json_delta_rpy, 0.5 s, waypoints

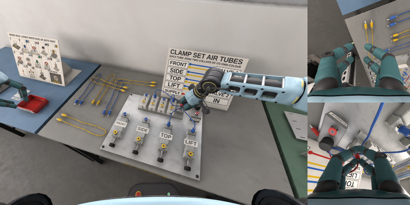R 491 -171 118, 23 17 -96, -39 92 7, 0, tips 19 -5 131, 19 6 132, -19 6 133, -19 -10 133. L 441 547 234, -8 -12 -99, 83 -56 0, 25, tips 19 20 131, 19 -20 131, -19 -20 131, -19 20 131. Base. Head -1 52. Camera 127 0 610, 62 -1 -79, -1 -100 0

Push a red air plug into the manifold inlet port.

{"right": {"position": {"x": 14.7, "y": -0.2, "z": 8.0}, "rotation": {"roll": 0.3, "pitch": -13.0, "yaw": -0.1}, "thumb": {"thumb_x": 0.0, "thumb_y": 14.3, "thumb_z": -7.6}, "index": {"index_x": 0.0, "index_y": -22.5, "index_z": -12.7}, "middle": {"middle_x": 0.0, "middle_y": -23.9, "middle_z": -13.8}, "ring": {"ring_x": 0.0, "ring_y": 24.9, "ring_z": -13.5}}, "left": {"position": {"x": 0.9, "y": -0.1, "z": -0.3}, "thumb": {"thumb_x": 0.0, "thumb_y": 0.0, "thumb_z": 0.5}, "index": {"index_x": 0.0, "index_y": -0.1, "index_z": 0.8}, "middle": {"middle_x": 0.0, "middle_y": -0.1, "middle_z": 0.8}, "ring": {"ring_x": 0.0, "ring_y": 0.1, "ring_z": 0.8}}, "base": {"forward": -0.2, "left": -0.1, "turn_left": 0.0}}
